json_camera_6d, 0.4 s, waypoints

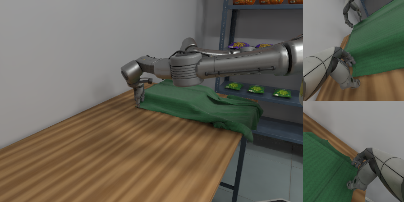R 109 -140 1430, -3 93 38, -86 -22 47, 56, tips 13 15 134, 25 87 135, 6 87 135, -11 88 131. L -61 6 1211, 1 90 44, -11 44 -89, 54, tips 13 -16 134, 25 -86 135, 6 -86 135, -11 -87 131. Base. Camera 475, 0 -93 -36
{"right": {"position": [0.109, -0.140, 1.430], "rotation": [-0.517, 0.310, -0.798, -0.855, -0.217, 0.470], "gripper": 0.056, "thumb": [0.013, 0.015, 0.134], "index": [0.025, 0.087, 0.135], "middle": [0.006, 0.087, 0.135], "ring": [-0.011, 0.088, 0.131]}, "left": {"position": [-0.061, 0.006, 1.211], "rotation": [0.994, 0.042, -0.104, -0.112, 0.440, -0.891], "gripper": 0.054, "thumb": [0.013, -0.016, 0.134], "index": [0.025, -0.086, 0.135], "middle": [0.006, -0.086, 0.135], "ring": [-0.011, -0.087, 0.131]}, "base": [0.000, 0.000, 0.000]}

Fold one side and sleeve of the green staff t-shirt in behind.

{"right": {"position": [0.108, -0.129, 1.435], "rotation": [-0.520, 0.309, -0.796, -0.854, -0.208, 0.477], "gripper": 0.056, "thumb": [0.013, 0.015, 0.134], "index": [0.025, 0.087, 0.136], "middle": [0.006, 0.088, 0.135], "ring": [-0.011, 0.088, 0.131]}, "left": {"position": [-0.057, 0.022, 1.216], "rotation": [0.992, 0.046, -0.118, -0.126, 0.407, -0.904], "gripper": 0.054, "thumb": [0.013, -0.016, 0.134], "index": [0.025, -0.087, 0.135], "middle": [0.006, -0.085, 0.135], "ring": [-0.011, -0.087, 0.131]}, "base": [0.000, 0.000, 0.000]}
